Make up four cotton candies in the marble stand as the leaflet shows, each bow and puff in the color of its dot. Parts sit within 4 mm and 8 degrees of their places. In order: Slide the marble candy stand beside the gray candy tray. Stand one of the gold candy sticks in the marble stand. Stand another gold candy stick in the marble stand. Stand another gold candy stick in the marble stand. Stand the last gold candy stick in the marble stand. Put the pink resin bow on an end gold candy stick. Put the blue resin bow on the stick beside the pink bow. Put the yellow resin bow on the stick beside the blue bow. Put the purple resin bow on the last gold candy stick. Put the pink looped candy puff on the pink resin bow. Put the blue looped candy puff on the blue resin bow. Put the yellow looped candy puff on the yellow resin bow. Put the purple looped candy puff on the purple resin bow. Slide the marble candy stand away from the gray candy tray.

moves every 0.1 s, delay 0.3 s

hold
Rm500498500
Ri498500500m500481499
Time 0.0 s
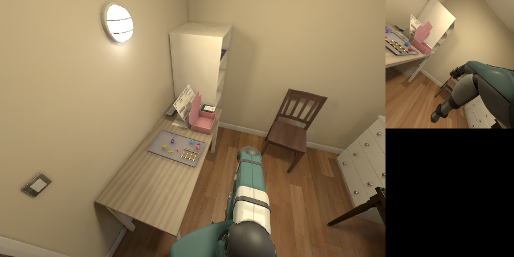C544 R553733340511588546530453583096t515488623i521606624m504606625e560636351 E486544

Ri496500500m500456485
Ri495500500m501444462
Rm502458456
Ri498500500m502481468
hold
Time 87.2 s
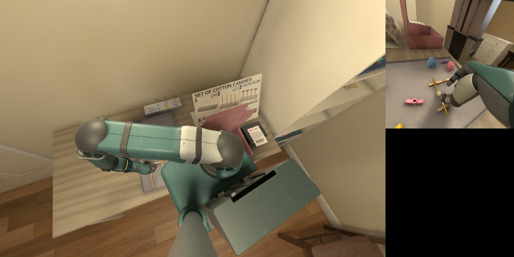C566 R444721295522591536586499449014t515526624i515567626m506544574e441594287 E470566

R505515507500503500500
R504515506
R503514504500502500500
R502511502
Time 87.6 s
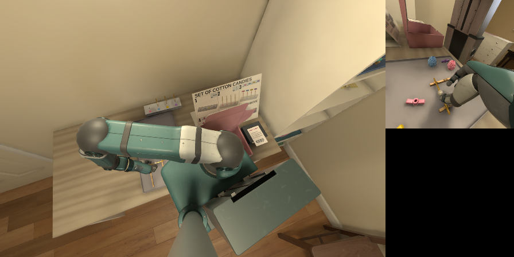C566 R445724296523591536585500447014t515526624i515567626m506544574e440596288 E470566

R501506501
hold
hold
hold
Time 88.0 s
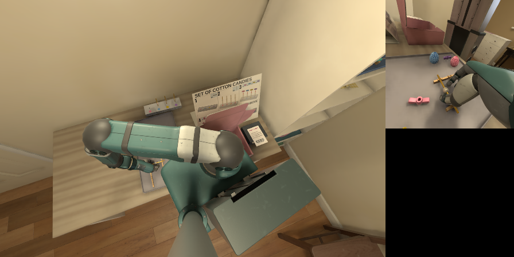C566 R446730298524590535583500445014t515526624i515567626m506544574e440601290 E470566

Rt500504500i500494500
R499499500
Rt500504500i500493499
Rt500504500i501493499
Rt500504500i501494500
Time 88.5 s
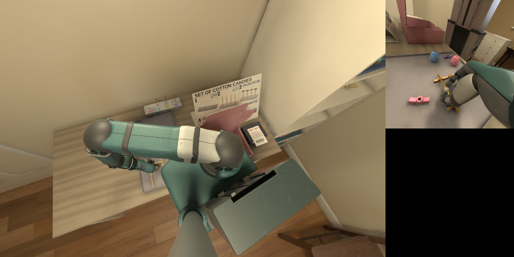C566 R446730298524591535583500445014t515527624i515567626m506544574e439602291 E470566

Rt500504500i500498500
Rt500502499i500498499
Rt501505498i501494497m500500498
Rt500507498i501493497m500500497
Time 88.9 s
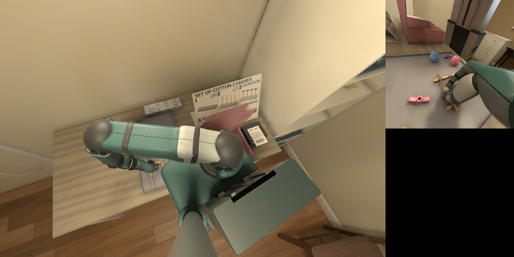C566 R446730298524591535583500445005t515532624i516559626m506544574e439602291 E470566

Ri501493498
R500499500t501507498m500500497
R500493500m500500497
R500487501500501501500m500500497
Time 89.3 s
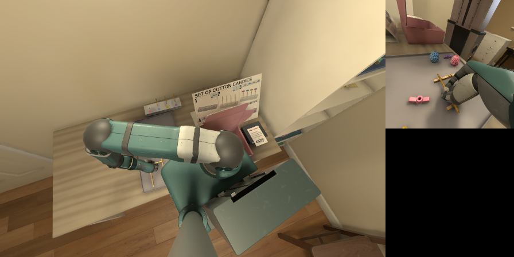C566 R446730298524591535583500445004t515532624i516558625m506544573e439602291 E470566

R499484505502503504500
R497482511503507507500m500500497
R494482521506512513500
R492483529508516518500
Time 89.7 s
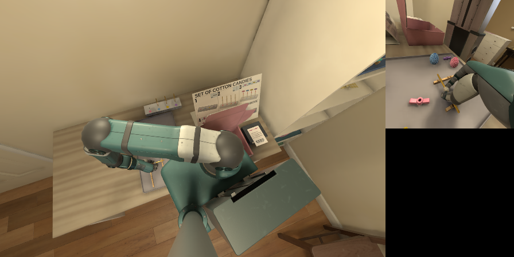C566 R446727299523591535583500445004t515533624i516558625m506544569e440599291 E470566

R491484534508518520500m500500497
R489485537508518520500
R488487538508517520500
R488488540509517521500i501493498m500500498
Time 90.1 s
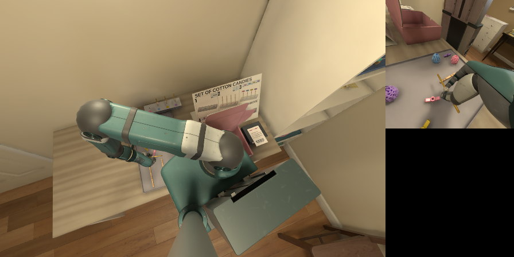C566 R443720307512591540571520432004t515533624i516558625m506545567e444585298 E470566

R488488541509516521500
R488489542509515520500
R489490544509514520500
R491491545510514519500
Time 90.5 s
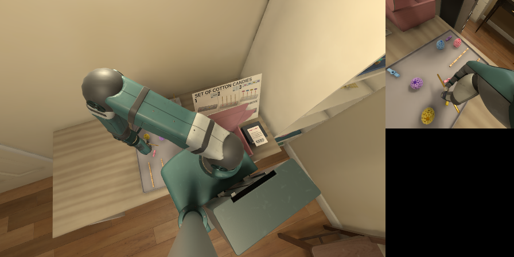C566 R437714325496587550540547421004t515533624i516558625m506545564e453573310 E470566

R494492547510514519500
R495492548511513519500
R497493548511512518500
R499494548511513518500
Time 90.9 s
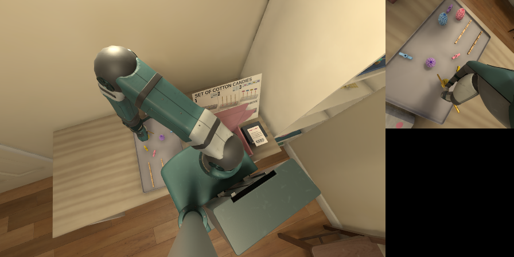C566 R432709345485576563506565424004t515532624i516558625m506545563e460567319 E470566

R500496548512513518500
R500498546512513519500
R500501541511513519500
R499504536511512519500
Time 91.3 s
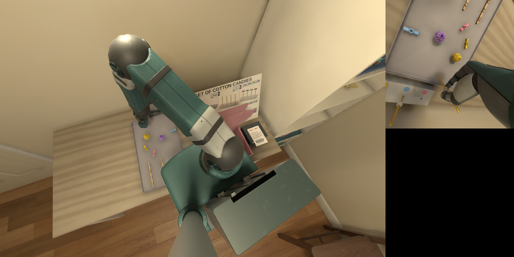C566 R429705366480559578472573437004t515532624i516558625m506545563e465567328 E470566

R497509527509509517500
R497513517506507513500
R498514507503504507500
R499513501
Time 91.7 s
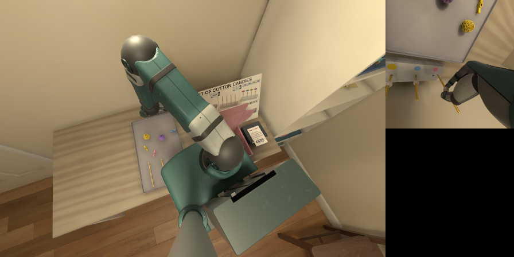C566 R429704385482540590441569457004t515532624i516558625m506545563e467575337 E470566

R499508499
hold
R500501499
R500501499500500500500
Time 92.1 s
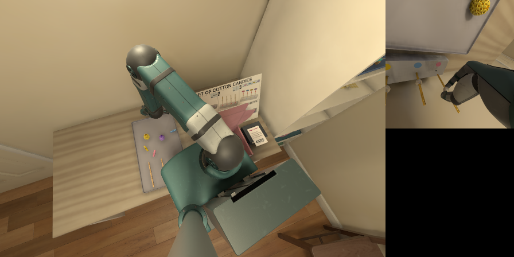C566 R428709390484533593430562465004t515532624i516558625m506545563e466584340 E470566

hold
R499502501499500499500
R498504501
R498504501499500500500
